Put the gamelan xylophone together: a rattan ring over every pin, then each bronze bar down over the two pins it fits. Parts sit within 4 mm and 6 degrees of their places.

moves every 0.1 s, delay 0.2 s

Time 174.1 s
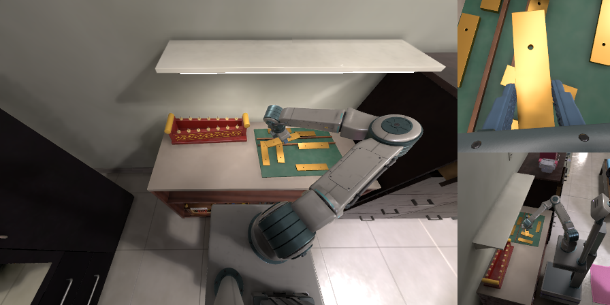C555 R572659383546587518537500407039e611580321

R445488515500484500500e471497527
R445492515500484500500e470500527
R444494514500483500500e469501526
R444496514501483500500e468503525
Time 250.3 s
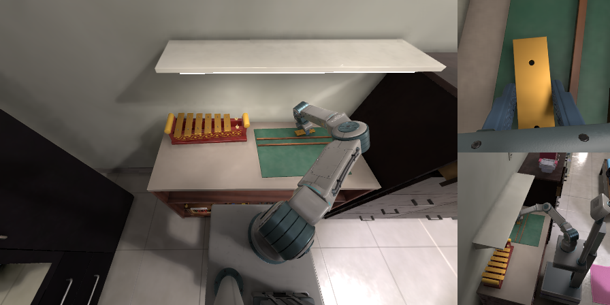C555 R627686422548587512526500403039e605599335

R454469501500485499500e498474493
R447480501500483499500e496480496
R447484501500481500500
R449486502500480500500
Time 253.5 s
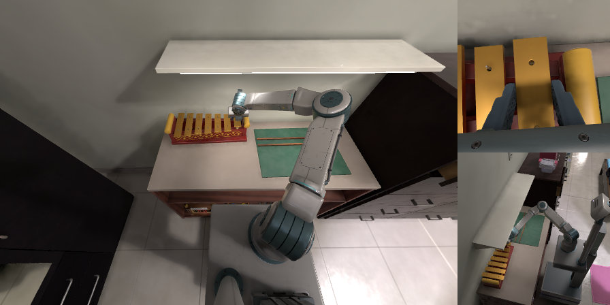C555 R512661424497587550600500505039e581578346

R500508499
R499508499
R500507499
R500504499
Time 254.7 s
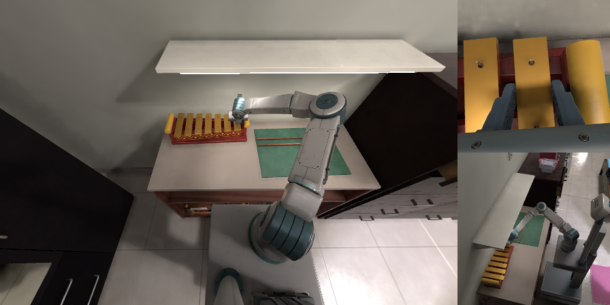C555 R512667424497587550600500505039e580582348

hold
hold
R500497500
R500488500
R500476499
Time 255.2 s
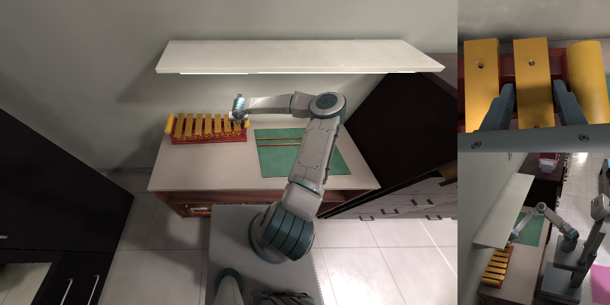C555 R512667425497587550600500505043e580582348

R499464497
R495458491e500476489
R488461480e499475488
R482469469e497475488
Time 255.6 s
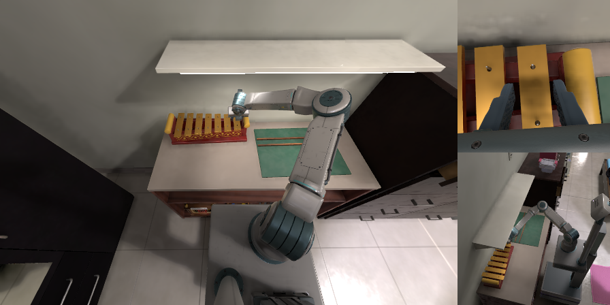C555 R512658424497587550600500505043e580576345

R478477462e494476489
R477483461e492479491
R477485461e491481492
R479487465
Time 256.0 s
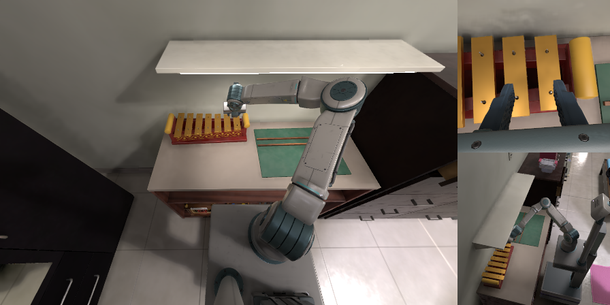C555 R505644412497586550600500505043e579565340

R484490474
R491494484
R496497493
hold
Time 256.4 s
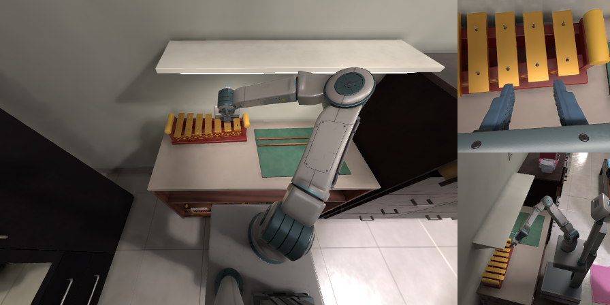C555 R498639399497586550600500505043e576558337

R500500500
hold
hold
hold
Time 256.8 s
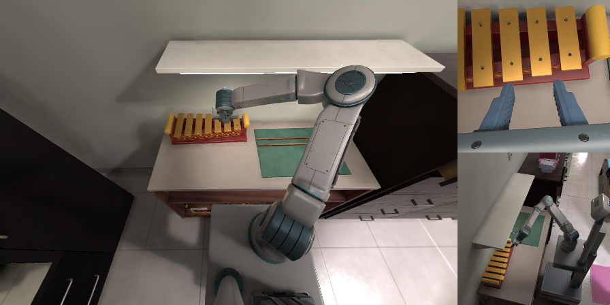C555 R496638396497587550600500505043e575557337

hold
hold
hold
hold
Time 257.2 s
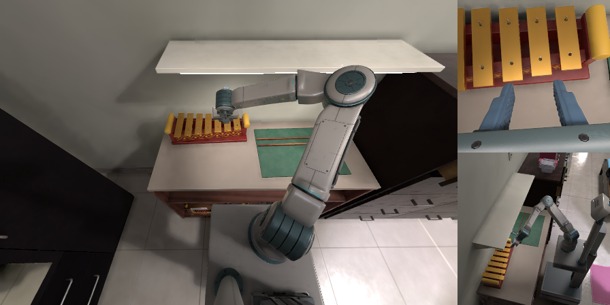C555 R496638396497587550600500505043e575557337

hold
hold
hold
hold
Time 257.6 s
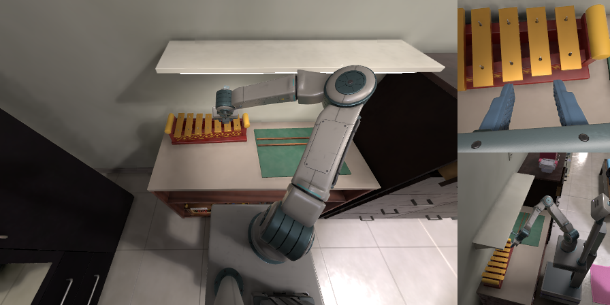C555 R496638396497587550600500505043e575557337

done
